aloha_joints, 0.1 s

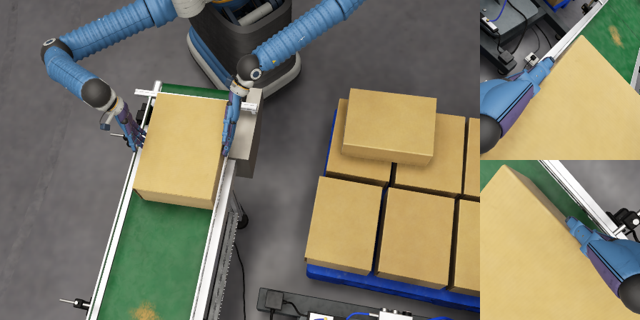R joints 128 102 -68 111 113 -94 149, 570 -630 886, 66 63 -41, -25 -34 -91, 32, tips 62 120 83, 27 161 111, 4 173 117, -19 162 112. L joints 142 -1 -97 94 89 -32 141, 614 -488 860, -36 -88 -31, -80 13 58, 31, tips 62 -120 84, 27 -161 111, 4 -172 118, -18 -163 112. Torso joints 28. Camera 1377 -683 2343, -36 13 -92, 56 82 -10
[2.477, -0.020, -1.686, 1.636, 1.550, -0.553, 2.461, 0.27, 0.062, -0.120, 0.084, 0.027, -0.161, 0.111, 0.004, -0.172, 0.118, -0.018, -0.163, 0.112, 2.234, 1.779, -1.188, 1.946, 1.966, -1.633, 2.601, 0.27, 0.062, 0.120, 0.083, 0.027, 0.161, 0.111, 0.004, 0.173, 0.117, -0.019, 0.162, 0.112, 0.028]

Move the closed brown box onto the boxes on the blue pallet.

[2.461, -0.032, -1.664, 1.635, 1.517, -0.577, 2.482, 0.27, 0.062, -0.120, 0.084, 0.027, -0.160, 0.111, 0.004, -0.172, 0.118, -0.019, -0.163, 0.113, 2.230, 1.765, -1.188, 1.951, 1.961, -1.623, 2.618, 0.27, 0.062, 0.121, 0.084, 0.027, 0.161, 0.111, 0.004, 0.174, 0.117, -0.019, 0.162, 0.112, 0.028]
